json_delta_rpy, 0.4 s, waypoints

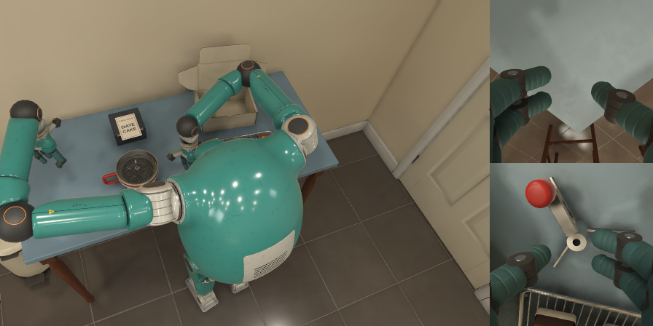R 238 32 884, -12 0 -99, 99 1 -12, 32, tips 0 -25 146, 12 24 147, -12 24 147. L 374 448 1055, 2 2 -100, -84 -53 -2, 32, tips 0 25 146, 12 -24 147, -12 -24 147. Base. Camera -442 361 2129, 42 -35 -84, -51 -85 11

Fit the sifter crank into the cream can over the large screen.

{"right": {"position": {"x": 2.6, "y": 1.7, "z": -14.9}, "rotation": {"roll": 0.0, "pitch": 0.0, "yaw": 2.6}, "grip": 0.17, "thumb": {"thumb_x": 0.0, "thumb_y": 6.2, "thumb_z": -0.1}, "index": {"index_x": 0.0, "index_y": -5.9, "index_z": -0.1}, "middle": {"middle_x": 0.0, "middle_y": -6.4, "middle_z": -0.2}}, "left": {"position": {"x": 0.0, "y": -0.2, "z": 0.0}, "thumb": {"thumb_x": 0.0, "thumb_y": 0.2, "thumb_z": 0.0}, "index": {"index_x": 0.0, "index_y": -0.1, "index_z": -0.1}, "middle": {"middle_x": 0.0, "middle_y": -0.1, "middle_z": -0.1}}, "base": {"forward": -0.1, "left": -0.1, "turn_left": 0.0}}
